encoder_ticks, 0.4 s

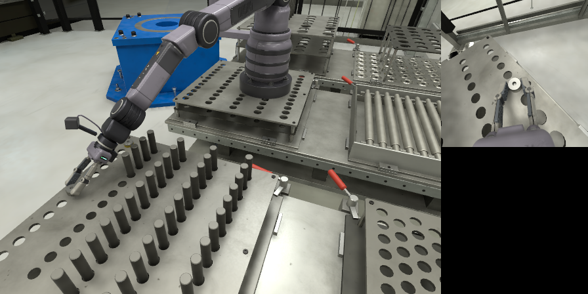R joints 18 94 31 -70 7 -105, 718 -250 112, 72 -34 -61, -43 -90 0, 26. Camera 982 222 546, -73 -31 -61, -39 92 -1
2248,3118,2403,1252,2123,851,26

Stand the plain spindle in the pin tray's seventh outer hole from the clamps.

2248,3136,2374,1345,2128,757,16
